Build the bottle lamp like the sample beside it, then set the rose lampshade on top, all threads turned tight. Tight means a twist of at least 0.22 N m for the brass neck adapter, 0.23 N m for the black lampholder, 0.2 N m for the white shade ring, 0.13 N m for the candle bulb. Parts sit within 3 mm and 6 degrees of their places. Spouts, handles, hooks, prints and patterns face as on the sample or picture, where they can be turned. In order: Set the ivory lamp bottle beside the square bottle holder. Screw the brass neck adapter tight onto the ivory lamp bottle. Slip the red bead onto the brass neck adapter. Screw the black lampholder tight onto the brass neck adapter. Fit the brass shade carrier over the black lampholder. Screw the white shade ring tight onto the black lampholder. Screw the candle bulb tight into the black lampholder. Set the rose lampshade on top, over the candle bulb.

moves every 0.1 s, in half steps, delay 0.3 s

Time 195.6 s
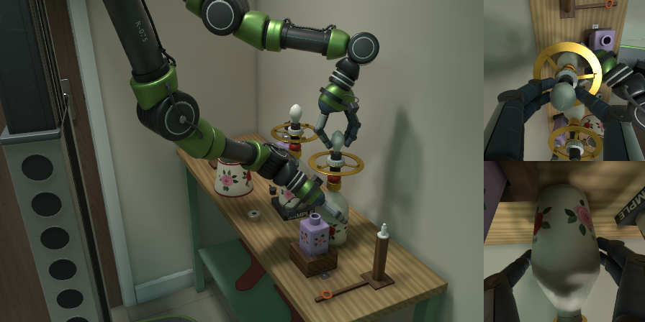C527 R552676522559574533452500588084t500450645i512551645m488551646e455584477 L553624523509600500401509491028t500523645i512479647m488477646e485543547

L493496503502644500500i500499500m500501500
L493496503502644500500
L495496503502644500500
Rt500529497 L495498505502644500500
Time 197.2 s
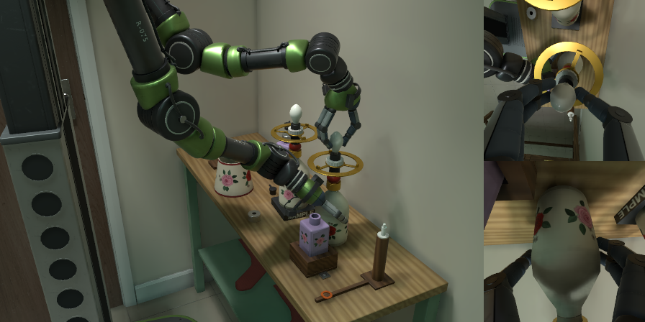C527 R552676522559573533452500588084t500450645i512551645m488551646e455584477 L553624523491600499599509512027t500523645i512479646m488477646e459571551

hold
Lt500498499
Lt500499499i500499500
Lm500501500
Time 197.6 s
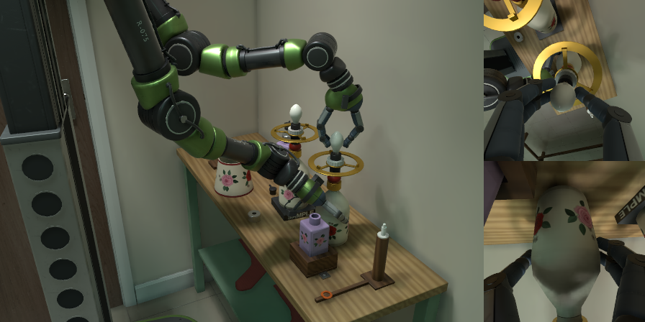C527 R552676522560573533452500588084t500450645i512551645m488551646e455584477 L553624523493600501599507486028t500523646i512479646m488476647e458572553

L496498501t500499500
Lt500500501m500499500
Lt500502500i500498500m500498500
L496498499500494500500t500503500i500496500m500496500
L498498500500456500500t500504500i500495500m500495500
L498498500500414500500t500509499i500492500m500492500
L500496502500380500500t500508499m500495500
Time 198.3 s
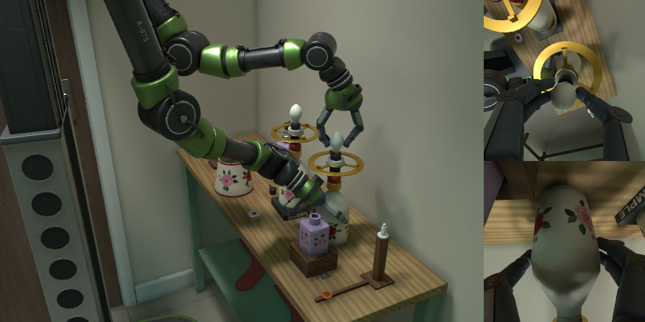C527 R552676522560573533452500588084t500450645i512551645m488551646e455584477 L553623524493600501599507487033t500526646i512477646m488475647e458572553

L500496502500362498500t500505499i500495500
L502496502500356498500t500501500
L500498502502354498500
L500496502502354498500
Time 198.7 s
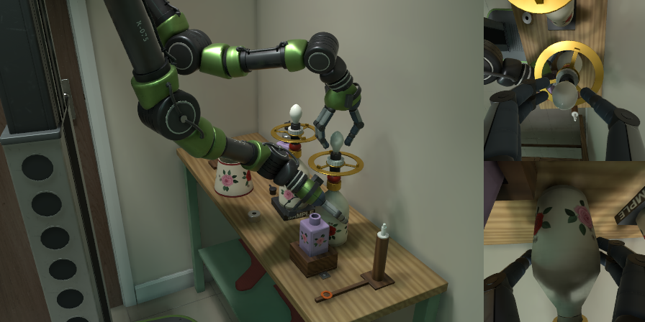C527 R552676522560573533452500588084t500450645i512551645m488551646e455584477 L553623524492600497592509539048t500534645i512469647m488468647e460569550

L498496502502354498500
L496496501502354500500
L496496501502354500500
L495496503502354500500
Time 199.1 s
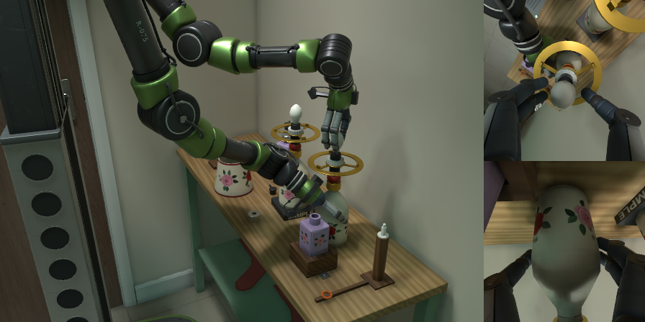C527 R552676522559574533452500588084t500450645i512551645m488551646e455584477 L553623524497600492537509593048t500534645i512468647m488468647e468562545

L495496503502356500500
L493496503502356502500
L494496501502356502500
L494496501500354502500
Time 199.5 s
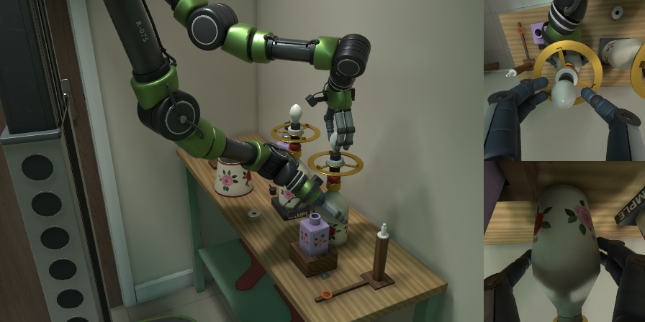C527 R552676522559574533452500588084t500450645i512551645m488551646e455584477 L553624523505600493451509587048t500534645i512468647m488468647e478551542

L494496501500354502500
L492496501500354502500
L494496501500354502500
L494496499500354502500
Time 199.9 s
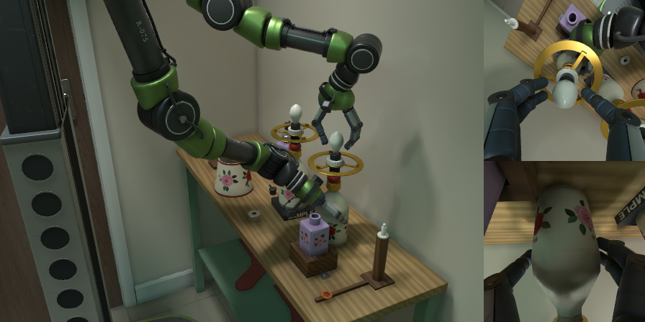C527 R552676522559574533452500588084t500450645i512551645m488551646e455584477 L553624523508600497407509536048t500534645i512468647m488468647e486541544

L494498499500354502500
L494498497498354502500
L496498497498354502500
L496498497498354500500
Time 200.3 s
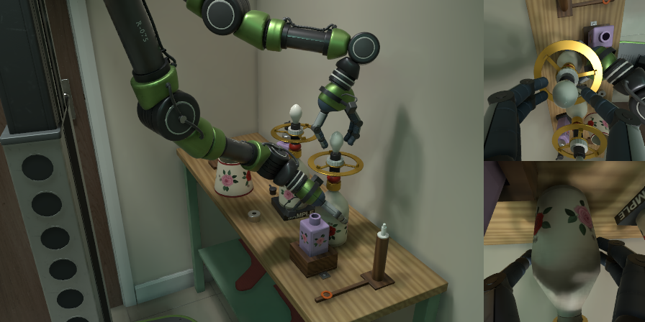C527 R552676522559574533452500588084t500450645i512551645m488551646e455584477 L553623523508600504409509459048t500534645i512468647m488468647e482548550

L496498497498354500500
L496498499498354500500
L498496500498354500500
L500498500498354500500
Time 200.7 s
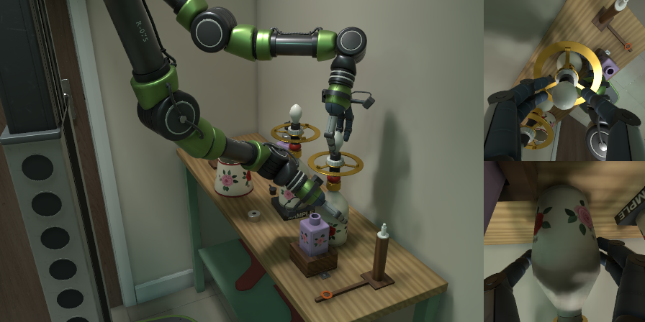C527 R552676522559574533452500588084t500450645i512551645m488551646e455584477 L553623523503600508466509406048t500534645i512468647m488468647e473560554

L500498500498356500500
L500498498498356498500
L500498498498362498500
L500496498499398496500
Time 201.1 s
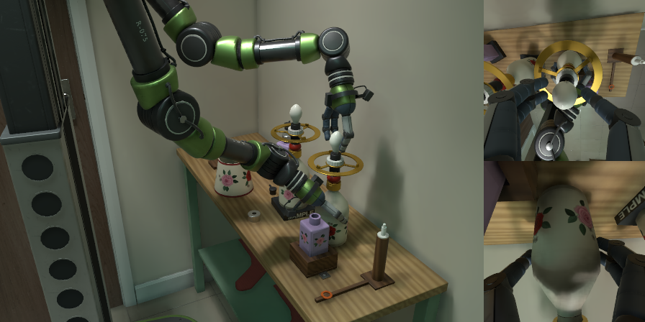C527 R552676522559573533452500588084t500450645i512551645m488551646e455584477 L553623524496600508543509410048t500534645i512468647m488468647e464568556

hold
L498498498498476498500
hold
hold
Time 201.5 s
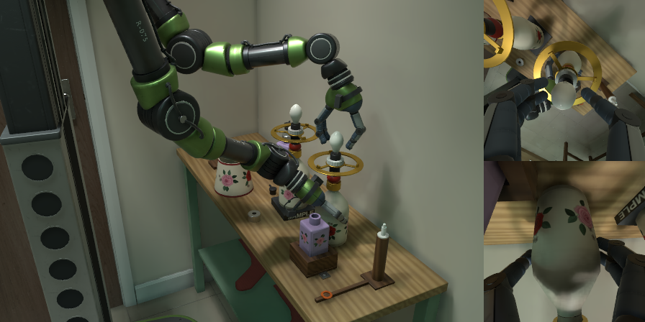C527 R552676522559573533452500588084t500450645i512551645m488551646e455584477 L553623523493600504587508451048t500534645i512468647m488468647e459571555

L498498500
Lt500496500i500504500m500505500
L496498497t500490500i500505500
Lt500495500m500506500
L496498497t500495500i500505500m500506500
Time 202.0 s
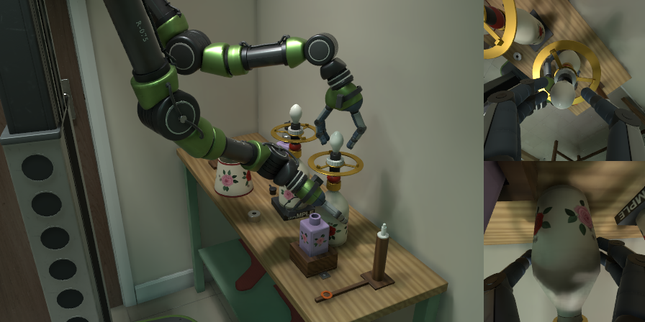C527 R552676522559573533452500588084t500450645i512551645m488551646e455584477 L553623523494600503588507454047t500533646i512469647m488469647e459571555

Lt500497500i500505500m500505500
Lt500499500i500501500m500501500
L496498499502508500500t500493498i500504499m500505498
L496498499502544500500t500487496i500509498m500510497
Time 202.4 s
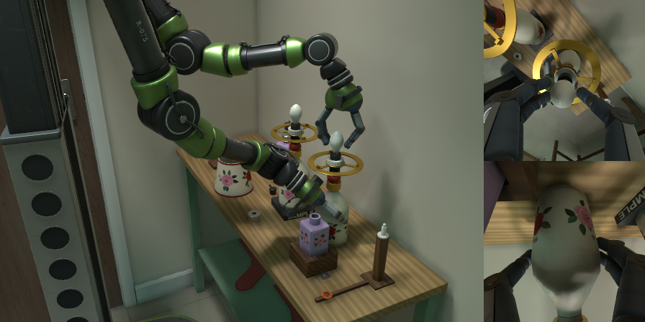C527 R552676522559573533452500588084t500450645i512551645m488551646e455584477 L553623523494600503588507453033t500526646i512475647m488476647e458571554

L496498499502586500500t500485495i500511497m500512497
L496498499500620500500t500491498i500506499m500507499
L494498499498636500500
L494498499498644500500t500492498i500504499m500505499
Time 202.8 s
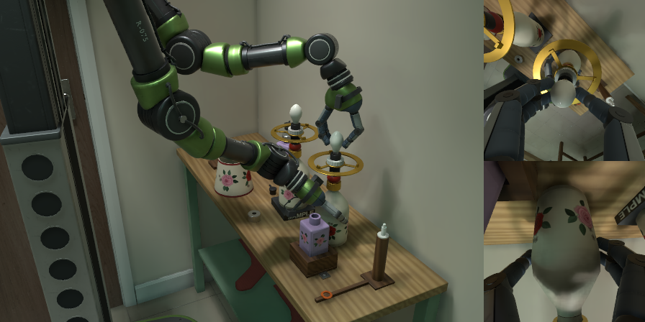C527 R552676522560573533452500588084t500450645i512551645m488551646e455584477 L553623523494600506578508438027t500522645i512478646m488479646e459571555

L494498499498646500500t500494498i500503499m500504499
L494498499498648502500t500496499i500502499m500502499
L494498499498646502500t500497499i500501499
L494498501498646502500i500501500m500501500
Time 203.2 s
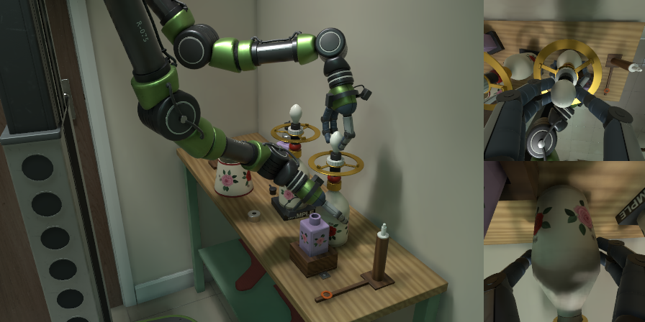C527 R552676522560573532452500588084t500450645i512551645m488551646e455584477 L553623523499600509516509402027t500523645i512478646m488479646e466566556

L493498503498646502500t500496499m500502499
L493498503500648502500t500493498i500503499m500504499
L493498503499648504500i500504499
L493498503501646504500m500505499
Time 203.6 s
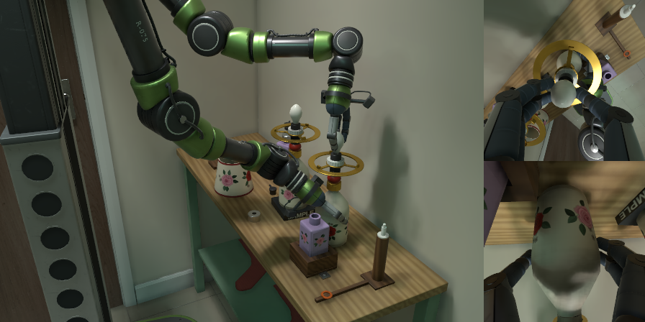C527 R552676522560574532452500588084t500450645i512551645m488551646e455584477 L553623523506600507441509420028t500523645i512477646m488478646e476557553

L493498503501646504500i500505499
L493498505502646502500t500493499
L493498505502648502500
L493498505502648502500i500504499
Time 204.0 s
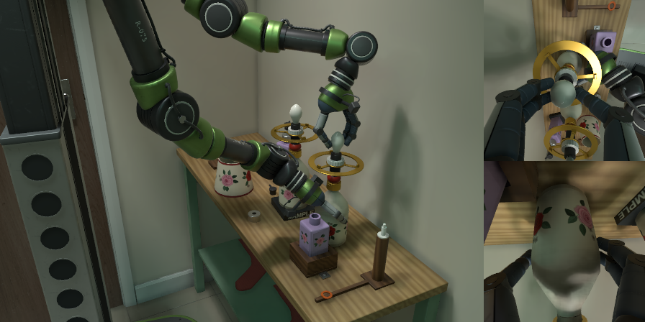C527 R552676522559574533452500588084t500450645i512551645m488551646e455584477 L553623523509600501401509485027t500523645i512477646m488479646e485544548

L495498503502648500500
L497498504502646500500t500495499i500503499m500504499
L497498504504646499500t500497499i500502499m500503499
L497498504504646499500t500498499i500501499m500502499
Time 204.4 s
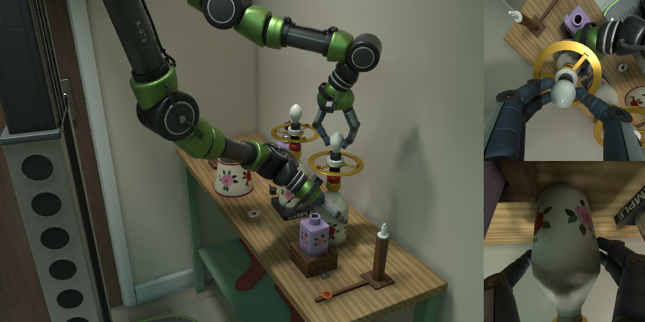C527 R552676522559574533452500588084t500450645i512551645m488551646e455584477 L553624523506600493427509568027t500522645i512478646m488478646e484543543

L497500504504648499500i500501500m500501500
L500498502502648498500m500502500
L500498502502648498500t500494498i500504499m500504499
L500498502502646498500t500492498i500505498m500505498
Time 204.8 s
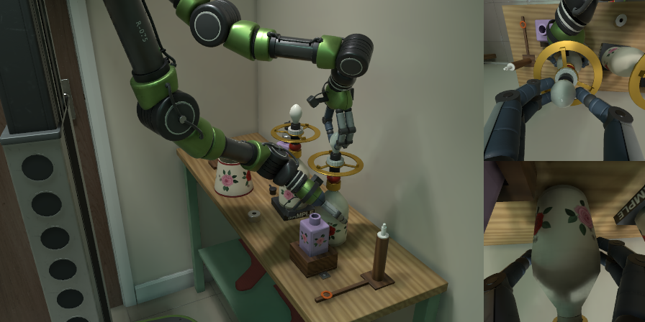C527 R552676522559573533452500588084t500450645i512551645m488551646e455584477 L553624523500600491496509600028t500523645i512477646m488478646e475554543

L500498500503646496500
L500498500503646496500t500493499i500504499
L500498500501648496500m500505499
L498498500501648496500t500493498i500505499
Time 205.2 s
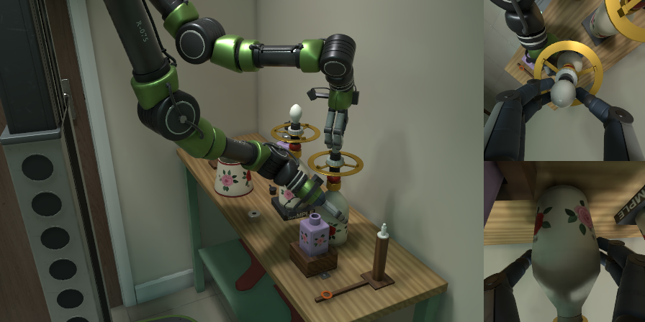C527 R552676523559573533452500588084t500450645i512551645m488551646e455584477 L553624523494600493561509579027t500522645i512478646m488479646e465564546

L500498500499640496500
L500498498499602496500t500495499i500504499m500505499
Lt500496499i500503499m500504499
hold
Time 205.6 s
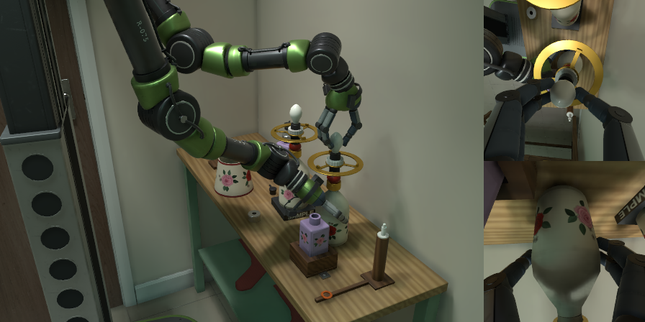C527 R552676522560573533452500588084t500450645i512551645m488551646e455584477 L553624523491600500599509512027t500522645i512477646m488478646e459570551

Rt500528497i500476499m500476498 Lt500496499m500503499
Li500502500
L496498501500502500500m500502499
Lt500496499
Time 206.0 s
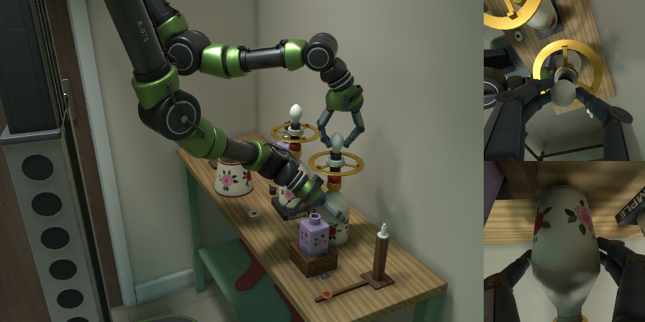C527 R552676522560573533452500588084t500450645i512551645m488551646e455584477 L553624523492600501599508487028t500523645i512477646m488478646e458571553

Lt500497499
hold
Li500501500m500502500
Lt500499500m500501500
Lt500501500i500499500m500499500
Lt500502500i500497500m500497500
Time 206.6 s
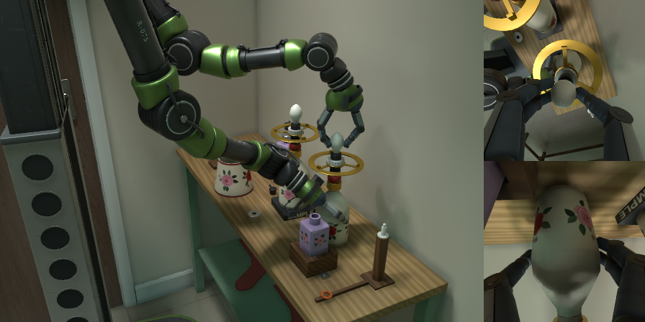C527 R552676522560573533452500588084t500450645i512551646m488551646e455584477 L553624523492600501599508487029t500524645i512477646m488478646e458571553

L498498502500494500500t500503500i500496500m500496500
L498498502500462500500t500504500i500495500m500495500
L498498502500426500500t500508500i500493500m500492500
L498498502500396498500t500506500
L500498502500382498500
L500496502502376498500
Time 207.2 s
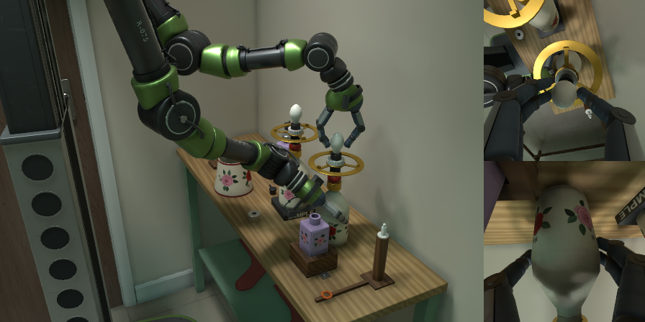C527 R552676522559573533452500588084t500450645i512551646m488551646e455584477 L553624523492600500600508502039t500529645i512472647m488473646e458571552

L500498502502374498500
L498496502502374498500
L497498504502380498500
L497496504502412498500
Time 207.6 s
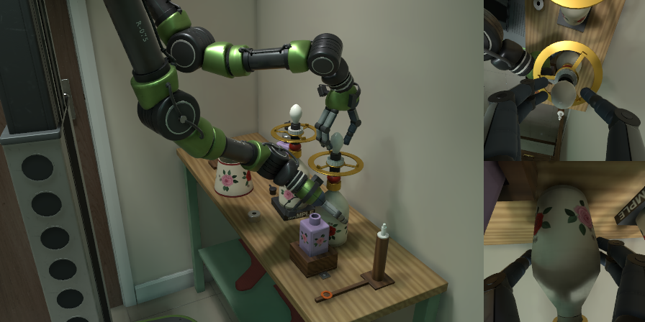C527 R552676522559574533452500588084t500450645i512551646m488551646e455584477 L553624523493600495578508562047t500533645i512468647m488468646e463567548

hold
hold
hold
hold
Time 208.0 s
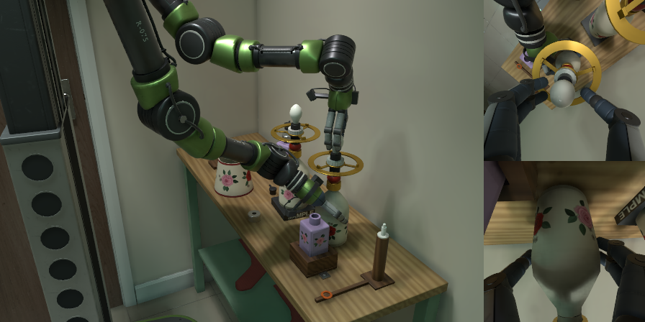C527 R552676522559574533452500588084t500450645i512551646m488551646e455584477 L553624524497600493536507593047t500533645i512468647m488468646e468561545

hold
L496500499t500496500i500504500m500504500
L496500497498500500500t500488500i500512500m500512500
Lt500488500
Lt500497500i500502500m500502500
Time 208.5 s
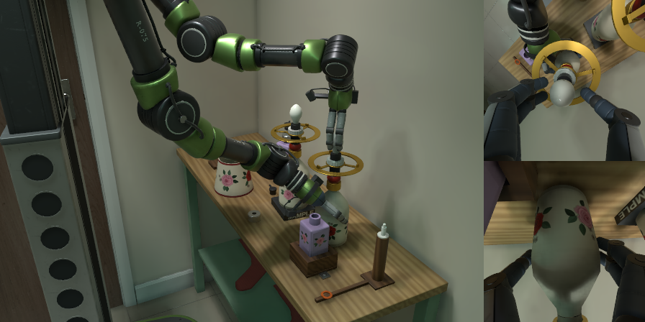C527 R552676522559574533452500588084t500450645i512551646m488551646e455584477 L553624524497600493533507594044t500531645i512470647m488470646e469561544

Lt500489497i500508498m500508498
L498500500500508500500t500480492i500515495m500515495
L498500500500546500500t500474489i500520493m500520493
L498498498500588500500t500476489
L498498498500624500500i500520493m500519493
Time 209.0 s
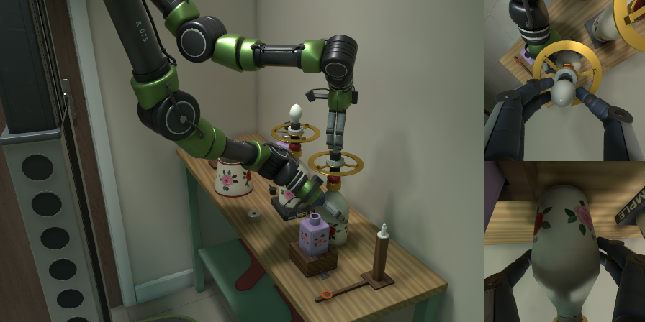C527 R552676522559574533452500588084t500450645i512551646m488551646e455584477 L553624524498600493533508594027t500522645i512478646m488478646e469561544

L498498498500636498500t500477490
L498498500500624498500
L500498500501600496500
L500498502501564496500
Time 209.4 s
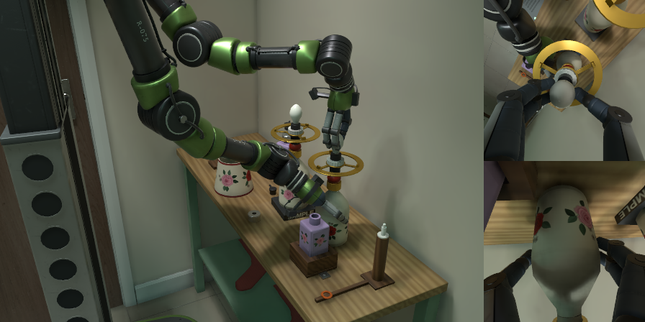C527 R552676522559573533452500588084t500450645i512551646m488551646e455584477 L553624523493600494571509570025t500521644i512478646m488479646e463567547

L500498500498534498500
hold
hold
hold
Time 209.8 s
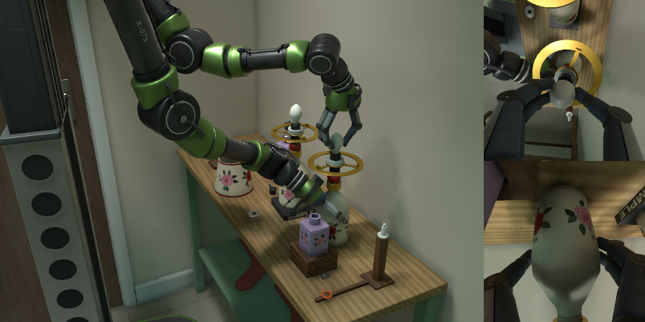C527 R552676522560573533452500588084t500450645i512551646m488551646e455584477 L553624523493600498597508525025t500521644i512478646m488479646e459570550

hold
hold
hold
L496496501
L494496501
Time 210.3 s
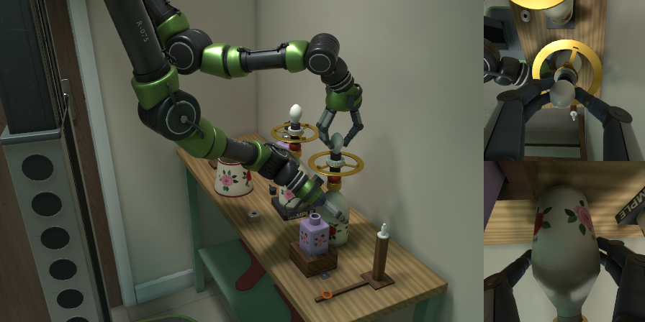C527 R552676522560573532452500588084t500450645i512551646m488551646e455584477 L553624523492600498597508522025t500521644i512478646m488479646e459570551

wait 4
L498496500500520500500
L498496500500536500500
L498496500500536498500
L498496500500524498500
